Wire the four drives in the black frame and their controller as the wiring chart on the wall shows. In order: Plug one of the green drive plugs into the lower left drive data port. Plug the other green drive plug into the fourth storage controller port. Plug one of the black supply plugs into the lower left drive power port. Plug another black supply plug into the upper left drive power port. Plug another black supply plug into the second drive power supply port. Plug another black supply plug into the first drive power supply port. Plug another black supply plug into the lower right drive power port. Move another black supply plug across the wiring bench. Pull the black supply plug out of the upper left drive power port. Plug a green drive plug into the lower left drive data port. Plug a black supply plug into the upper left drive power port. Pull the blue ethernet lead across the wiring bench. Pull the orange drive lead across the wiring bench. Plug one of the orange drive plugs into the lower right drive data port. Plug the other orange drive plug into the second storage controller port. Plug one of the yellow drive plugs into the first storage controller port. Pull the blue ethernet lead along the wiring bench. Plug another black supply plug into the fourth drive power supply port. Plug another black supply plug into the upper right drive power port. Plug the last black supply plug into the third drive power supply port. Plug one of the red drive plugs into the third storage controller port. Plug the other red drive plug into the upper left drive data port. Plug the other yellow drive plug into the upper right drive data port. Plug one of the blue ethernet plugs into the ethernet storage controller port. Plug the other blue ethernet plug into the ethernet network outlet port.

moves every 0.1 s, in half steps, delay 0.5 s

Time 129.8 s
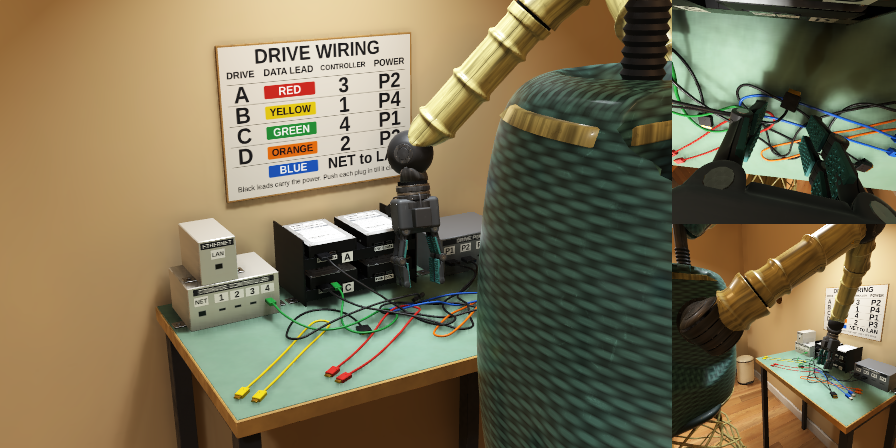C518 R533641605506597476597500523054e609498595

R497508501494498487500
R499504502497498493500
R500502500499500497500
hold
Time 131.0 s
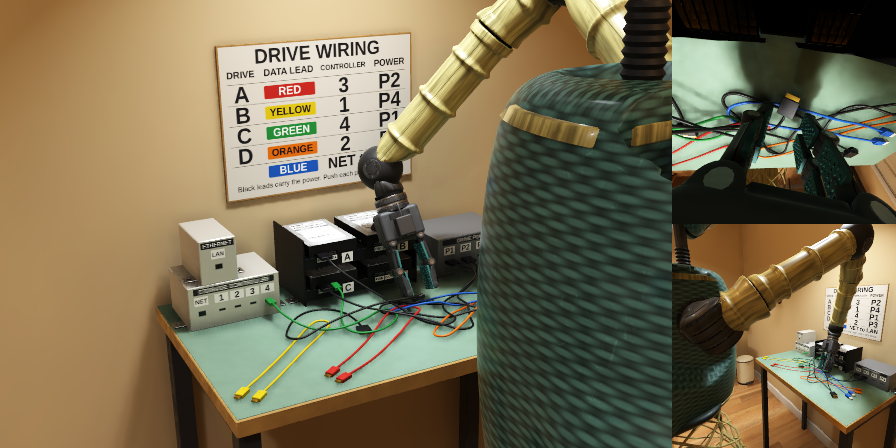C518 R532645606527590467594481527038e593505598

hold
R500500500
hold
hold
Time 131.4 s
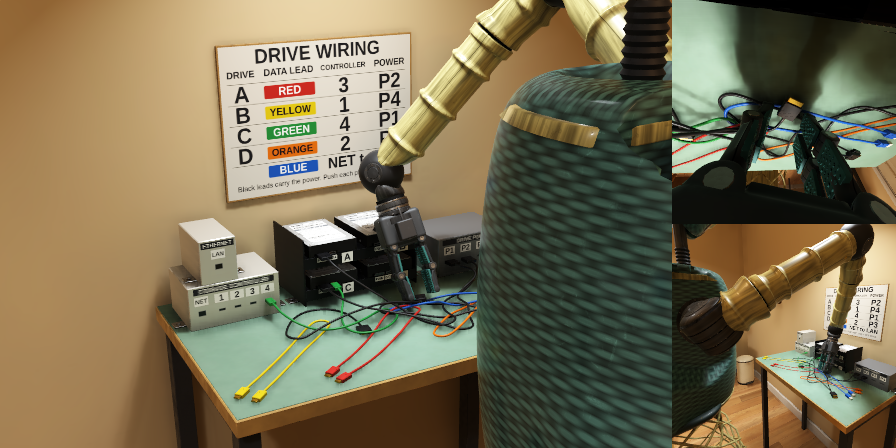C518 R532647605527590467594481527038e593506598

hold
hold
hold
R501500498500500500477
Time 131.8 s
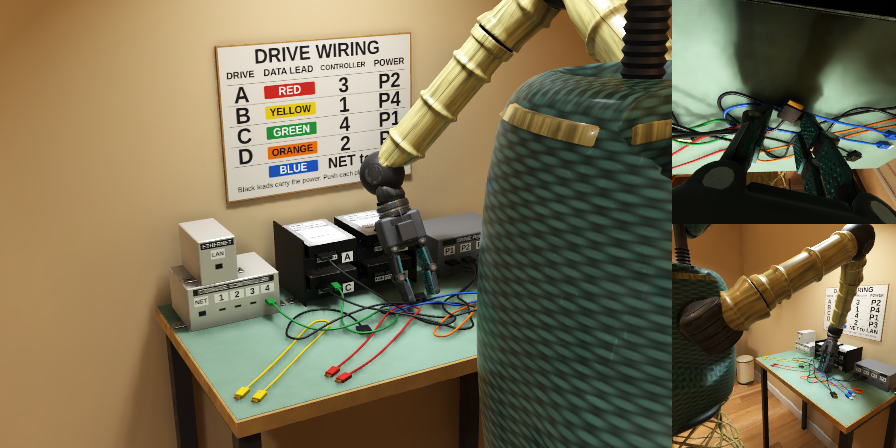C518 R532648605527591467595481527038e593506599

hold
hold
R500500500
hold
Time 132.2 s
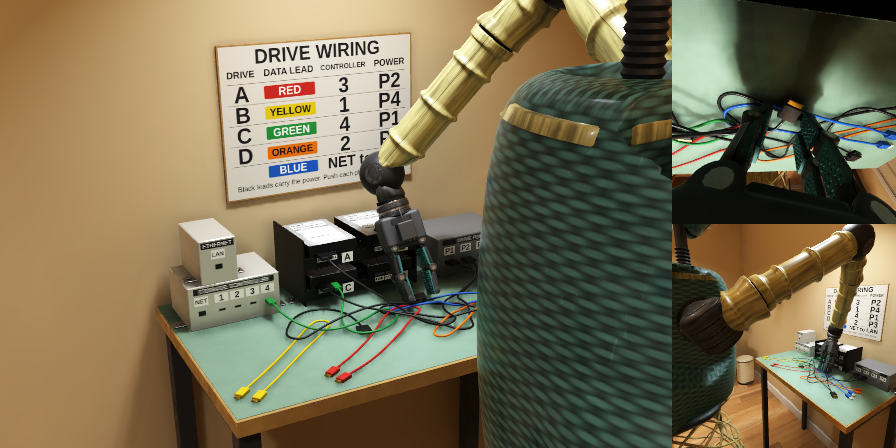C518 R532648605527591467595481527038e593506599

hold
hold
R500500500501500498490
hold
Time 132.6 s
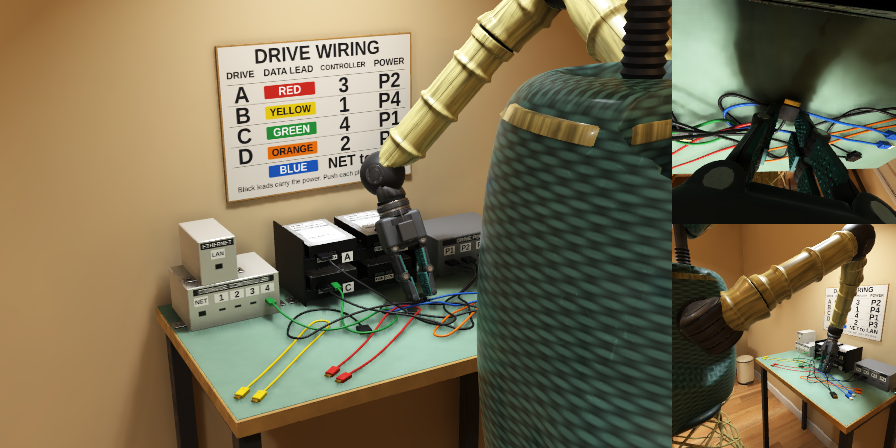C518 R533648605527591467595481527023e594506599

R498500499500500500500
hold
hold
hold
R500498500
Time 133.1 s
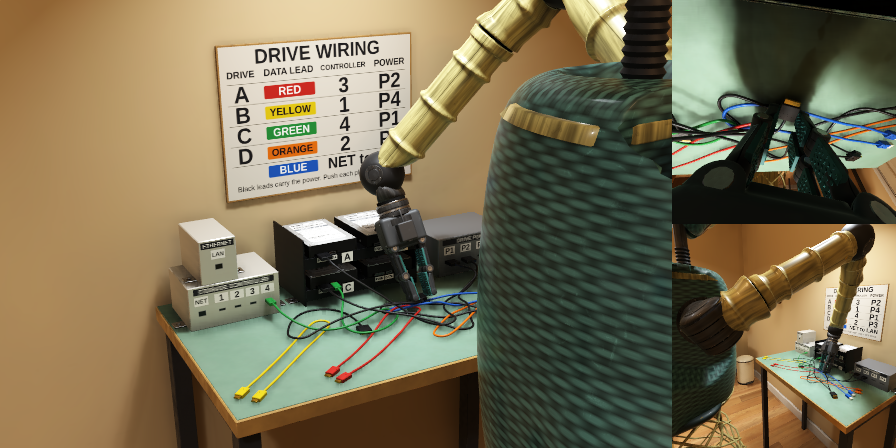C518 R533648605528590468594481527023e593506599

hold
hold
hold
R502492504506506509500
R504486512513512516500
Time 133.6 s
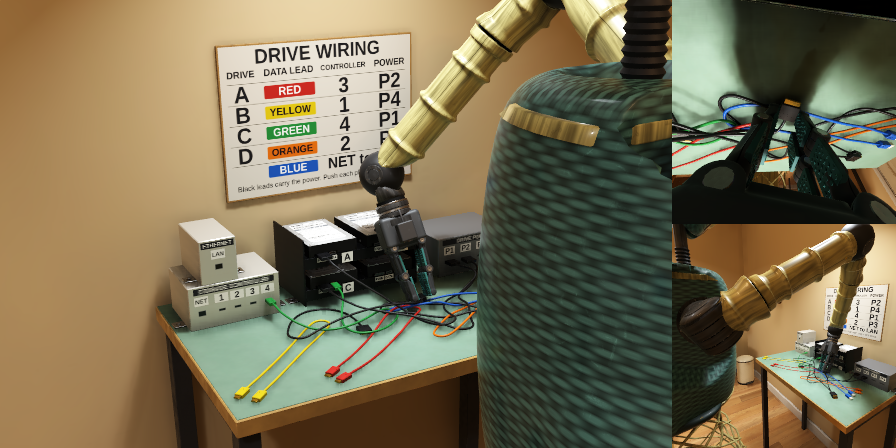C518 R532648605527590467594481527022e593506599

R509486523520526520500
R511496531524540518500
R514504538523546515500
R514508538523546513500e511468479
R514510533521542509500e496474481
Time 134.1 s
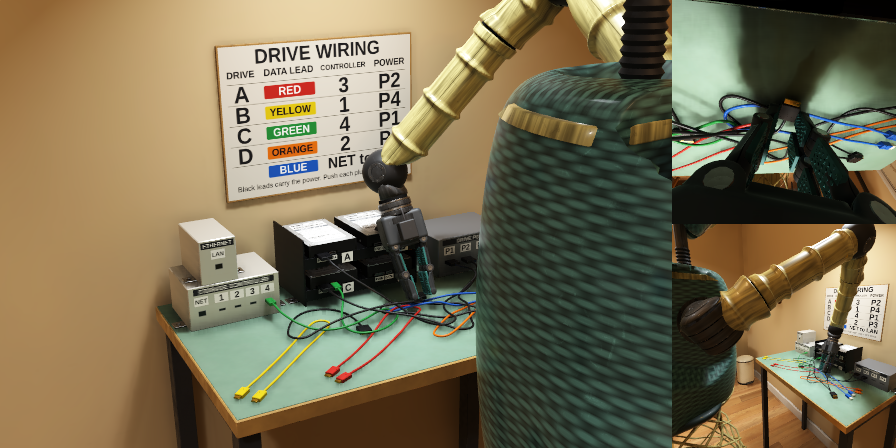C518 R533647606523592469596484523022e595505598

R513510528517536504500e483478482
R509510523511528502500e480488487
R506510516504518501500
R503506509503508499500
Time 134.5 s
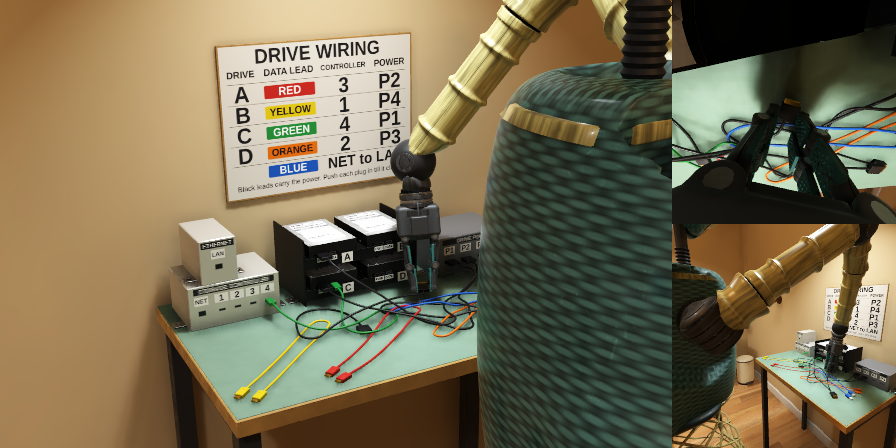C518 R535647613504598482600495493022e602497595

hold
hold
hold
R501500498500500500509
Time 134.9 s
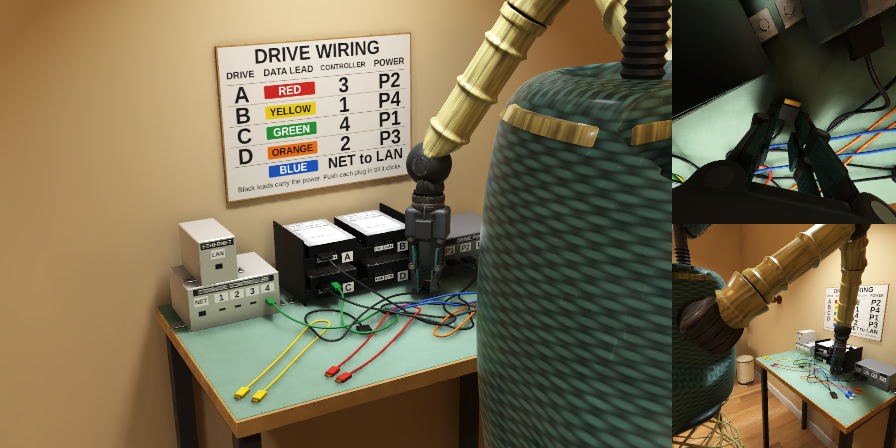C518 R538649619497600492595500468022e601493591

hold
R500502500500502500500
R500506500
R500510500
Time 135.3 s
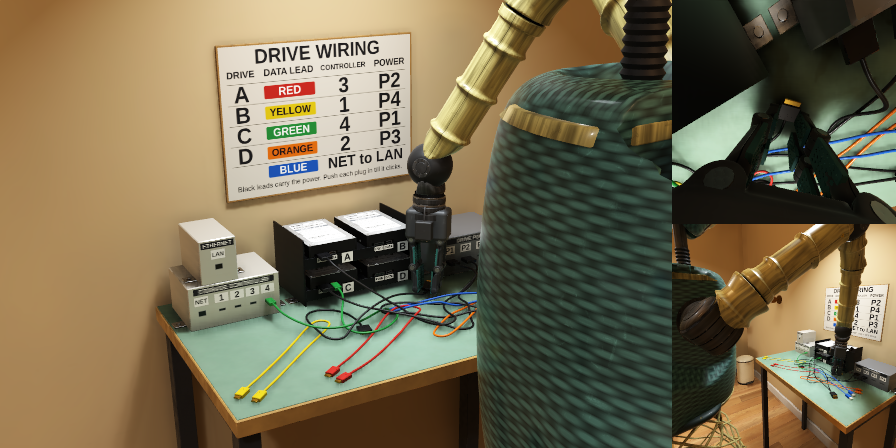C518 R538649620497600493594500466022e599493591

R501512498
R499510497
hold
hold
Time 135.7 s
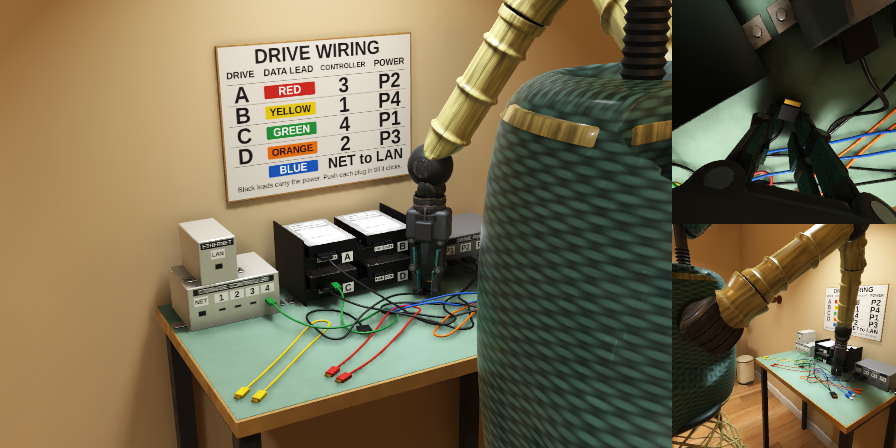C518 R538650620497600493594500466023e599493591

R498502499497500501510
R498500499497500501505
hold
hold
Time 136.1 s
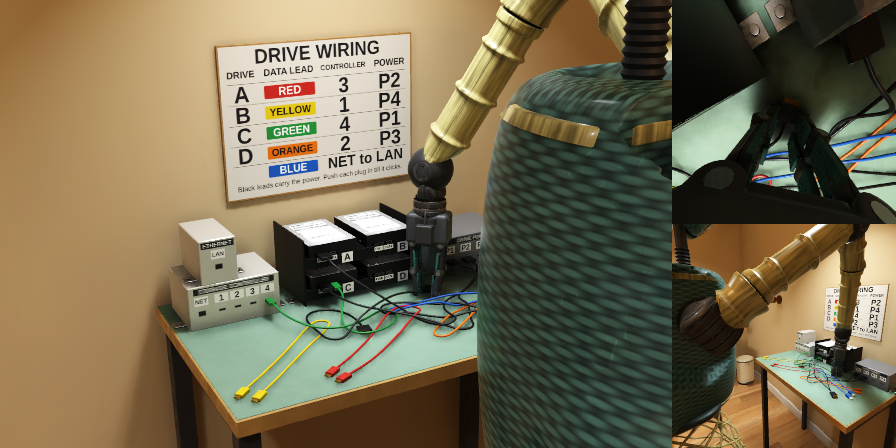C518 R538651620497600493594500466023e598494591

hold
R500500500500500500497
hold
hold
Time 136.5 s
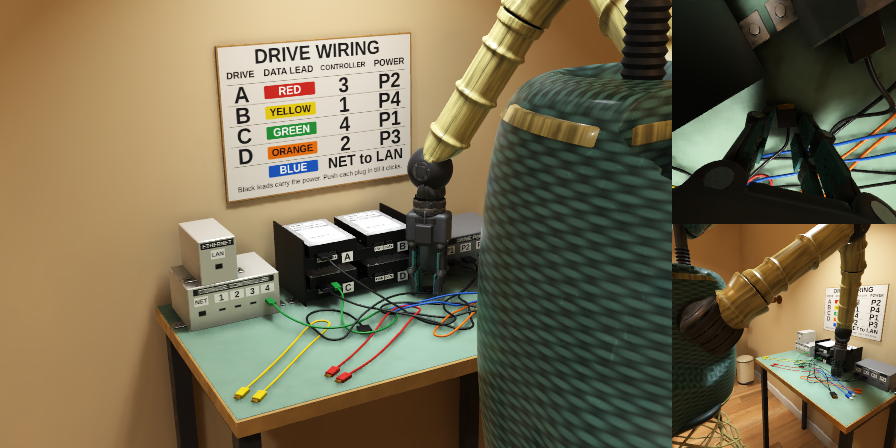C518 R538651620497600492594500466031e598494591

R500500500500500500504
R501498498500498500500
R501498496502486501500
R501498496503474499500
R502498494503468499500
R502498494503468499500e513504506
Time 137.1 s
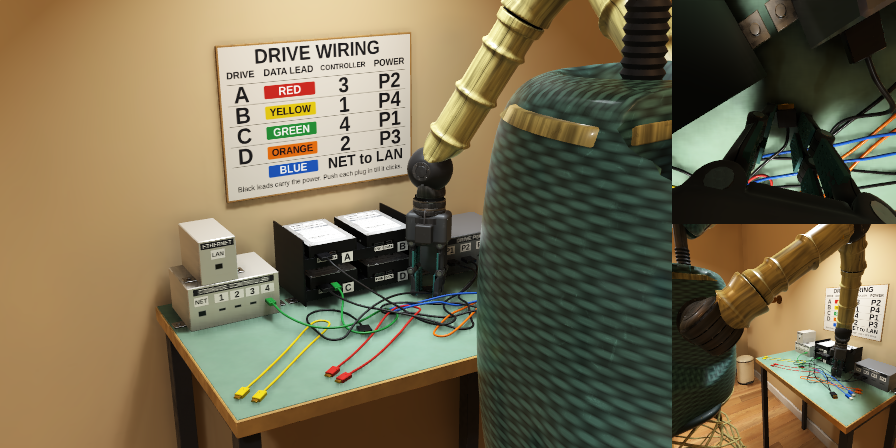C518 R538651620497600492594500466030e598494592

R503498495503470499500
R503498495503470499497
hold
R498500499500494500500
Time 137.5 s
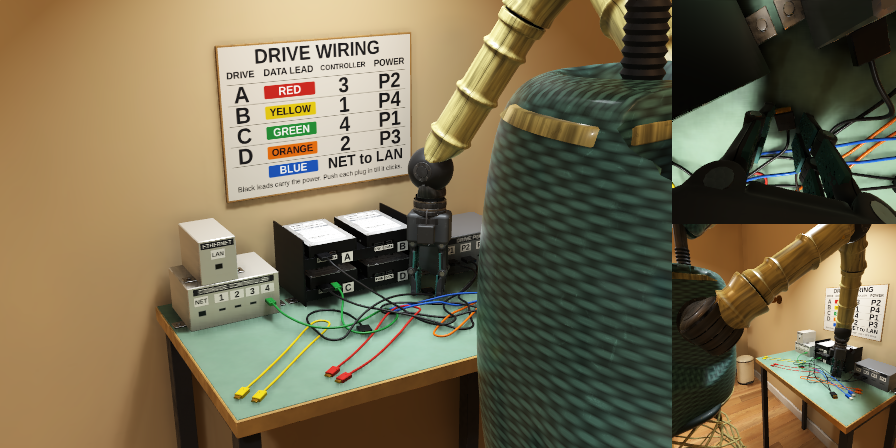C518 R538651619498600493597500475034e599494592

hold
R500500500500500500491
hold
hold
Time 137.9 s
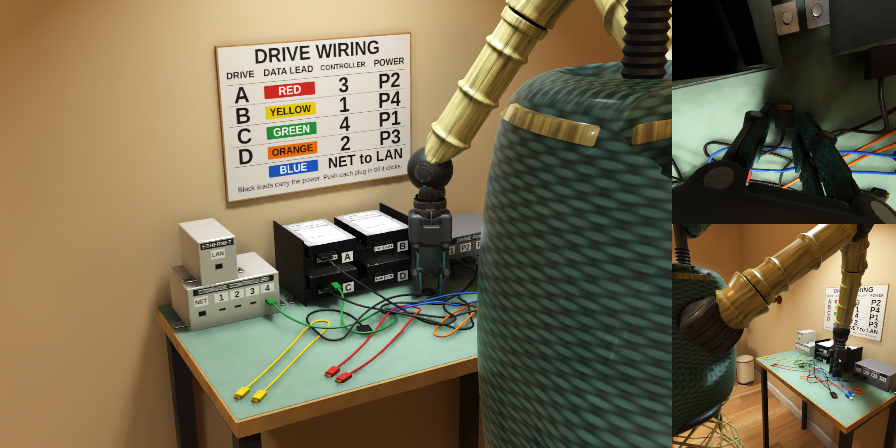C518 R539651618500600495600500499034e601494592

hold
R500500500500500500497
hold
hold
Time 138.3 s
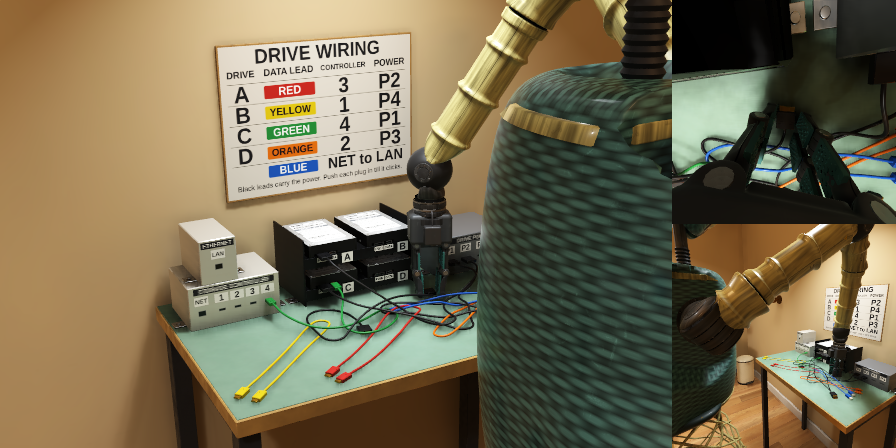C518 R539651618500600495600500501025e601494592

hold
R500502500
R500506500
R498510499500500500490
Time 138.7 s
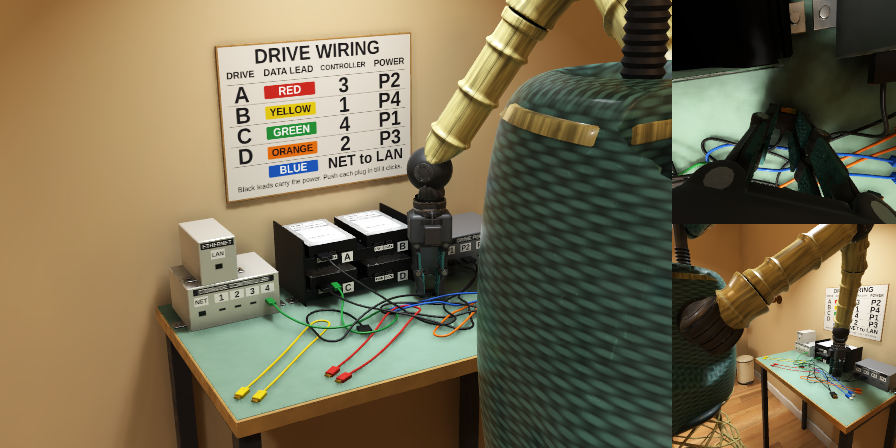C518 R539651618500600495600500501024e601494592

R499508497
R500504500
R500500500
hold
hold
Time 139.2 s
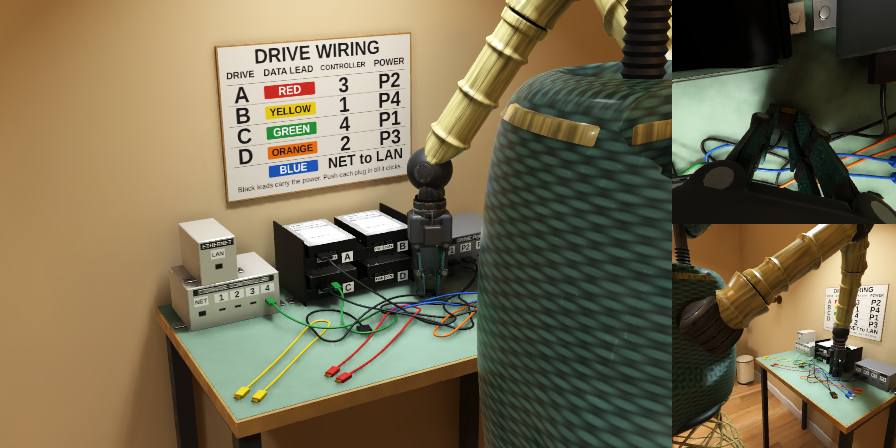C518 R539651618500600495600500501024e601495593

hold
hold
hold
R500500500500500500510
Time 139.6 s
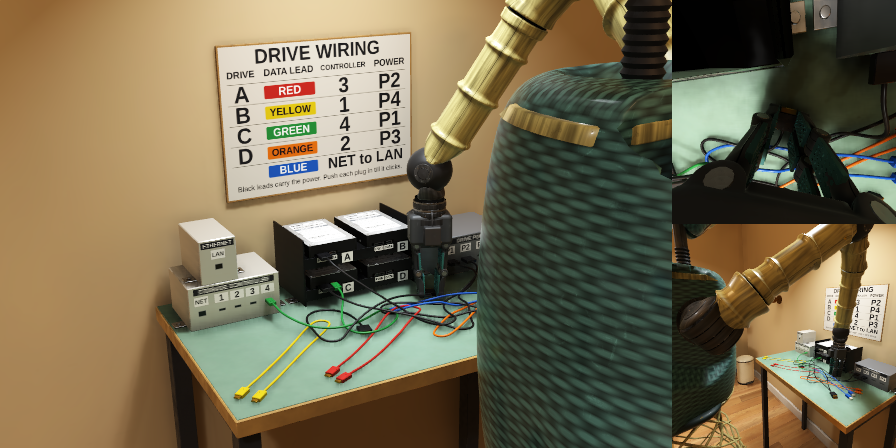C518 R539651618500600495600500501023e601495592

R500500500500500500508
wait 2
R498496499
R498490499
R500488493500498500500
R499492480497496501500
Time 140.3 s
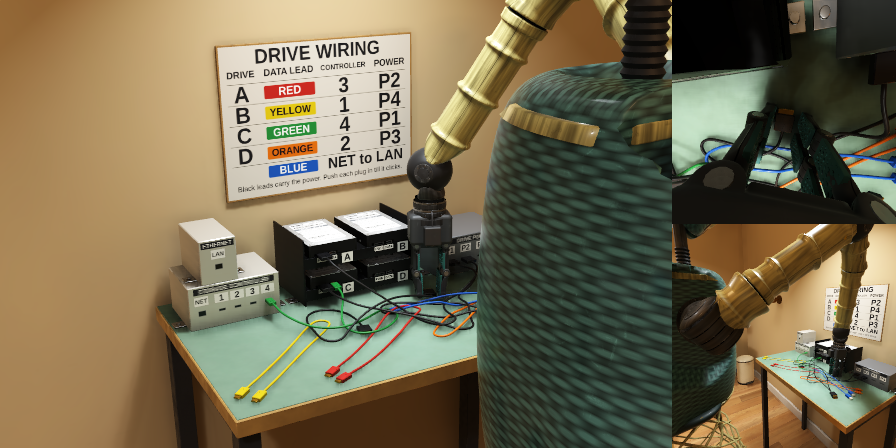C518 R539651618500600495600500501031e601495593

R498496477496496499500
R500498488
R501500498500498500500
R500500500
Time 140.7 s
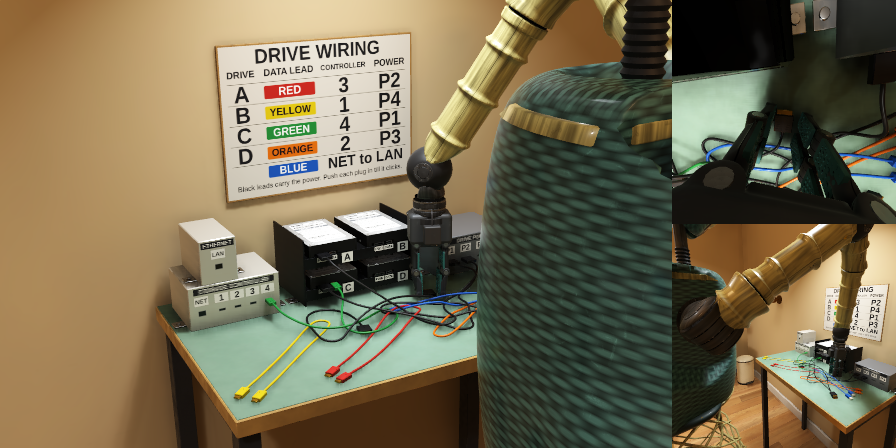C518 R539650618500600495600500501031e601494592

hold
hold
hold
hold
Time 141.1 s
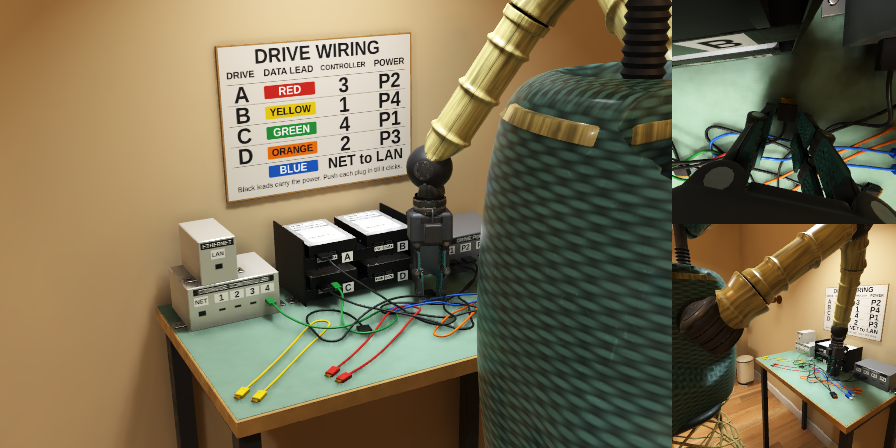C518 R539649615500600493600500504031e602493592

hold
R499490502500500500503
R499482502500498500500
R502484494496488499500
R503494488492476497500
R501506491494482498500
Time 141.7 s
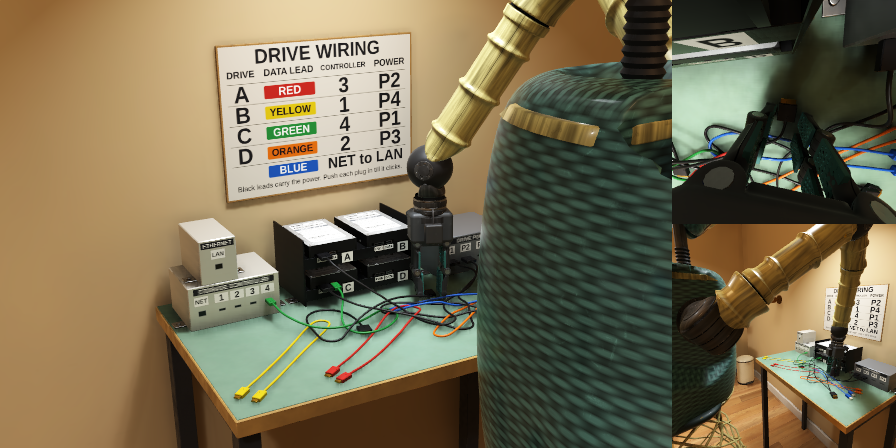C518 R539649615500600493600500504031e602493592

R499512494e505514510
R499516497e499512509
R501516498e495510508
R500514500
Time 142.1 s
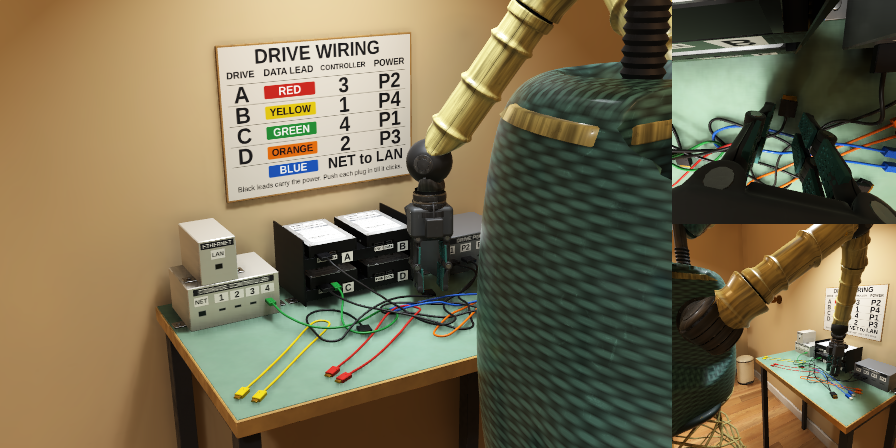C518 R539646614501600491599500510034e605493592

R500508500
hold
hold
hold
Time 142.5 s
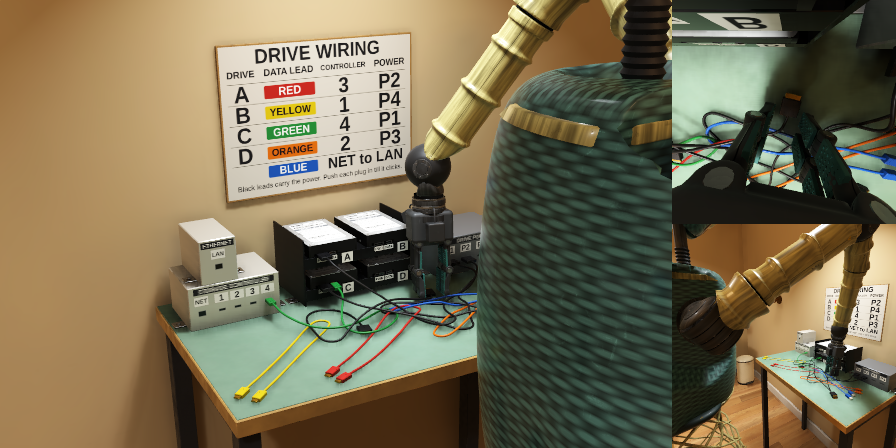C518 R539649613502599489599500516034e606496594

hold
hold
hold
R498498503487498498500
